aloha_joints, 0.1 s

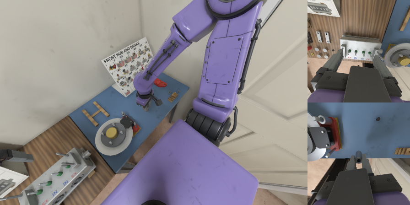R joints 163 22 5 139 -36 -38 34, 349 -246 143, 0 -1 -100, 26 -97 1, 21. L joints 164 -7 -10 115 28 -60 0, 448 286 245, 0 0 -100, 0 -100 0, 94. Torso joints 756. Base. Head -46 56. Camera 99 -51 660, 39 -40 -83, -72 -70 0
[2.860, -0.121, -0.179, 2.001, 0.491, -1.044, 0.004, 1.00, 2.841, 0.380, 0.094, 2.423, -0.623, -0.669, 0.596, 0.22, 0.756, 0.000, 0.000, 0.000, -0.800, 0.982]

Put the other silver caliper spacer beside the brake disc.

[2.861, -0.120, -0.179, 2.001, 0.491, -1.045, 0.004, 1.00, 2.836, 0.297, 0.318, 2.421, -0.487, -0.720, 0.691, 0.00, 0.756, 0.000, 0.000, -0.001, -0.798, 0.981]
